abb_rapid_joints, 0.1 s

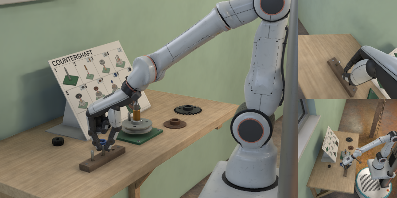R joints -2 -12 138 18 17 -33, 519 62 55, 6 1 -100, 98 19 6, 0, tips 22 53 176, 24 78 178, 9 62 98, -14 57 87, -30 57 79. Torso joints 392. Base. Camera -124 1343 652, 34 -89 -30, -94 -35 -2
MoveAbsJ [-2.2,-12.5,138.3,18.2,17.4,-32.8], vmax, fine, tool0;
g_MoveTo 0.0;
Set_thumb [21.7,52.7,176.2];
Set_index [23.9,77.9,178.2];
Set_middle [9.0,61.9,97.7];
Set_ring [-13.6,56.9,87.5];
Set_little [-29.7,56.7,78.8];
Set_torso [392.1];
Set_base [0.0,0.0,0.0];

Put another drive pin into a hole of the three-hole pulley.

MoveAbsJ [-2.3,-12.8,138.0,17.1,18.1,-31.9], vmax, fine, tool0;
Set_thumb [23.6,69.2,171.2];
Set_index [26.4,60.8,172.0];
Set_middle [9.0,61.9,93.8];
Set_ring [-13.6,57.8,83.5];
Set_little [-29.7,57.7,75.9];
